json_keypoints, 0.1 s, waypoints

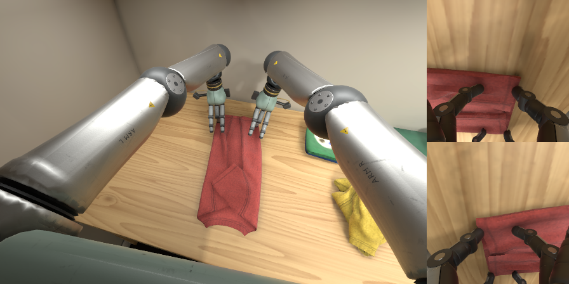R 721 -69 28, -4 21 -98, -100 -1 4, 41, tips 0 -30 145, 23 103 129, 0 29 147, -23 103 129. L 717 81 29, -4 -20 -98, 100 0 -4, 41, tips 0 30 145, 23 -102 129, 0 -29 147, -23 -102 129. Base. Head 10 52. Camera 131 13 600, 60 11 -79, 17 -99 0
{"right": {"points": [725.8, -93.3, 145.6, 751.2, -68.3, 27.1, 690.4, -68.9, 29.5], "thumb": [0.0, -30.1, 144.7], "index": [23.0, 102.5, 129.3], "middle": [0.0, 28.5, 146.7], "ring": [-23.0, 102.6, 128.9]}, "left": {"points": [722.6, 105.3, 146.6, 747.9, 80.9, 27.8, 686.9, 81.1, 30.5], "thumb": [0.0, 30.2, 145.0], "index": [23.0, -102.3, 129.2], "middle": [0.0, -28.6, 146.8], "ring": [-23.0, -102.3, 129.3]}, "base": [0.0, 0.0, 0.000], "head": [0.173, 0.906]}

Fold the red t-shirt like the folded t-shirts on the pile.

{"right": {"points": [724.2, -92.2, 139.1, 749.8, -67.3, 20.5, 688.5, -67.9, 23.0], "thumb": [0.0, -30.3, 144.7], "index": [23.0, 102.5, 129.4], "ring": [-23.0, 102.9, 128.7]}, "left": {"points": [721.2, 102.6, 142.4, 746.4, 78.3, 23.6, 685.6, 78.3, 26.3], "thumb": [0.0, 30.1, 145.0], "index": [23.0, -101.9, 129.4], "middle": [0.0, -27.8, 146.8], "ring": [-23.0, -102.3, 129.4]}, "base": [0.1, -0.2, 0.000], "head": [0.161, 0.908]}
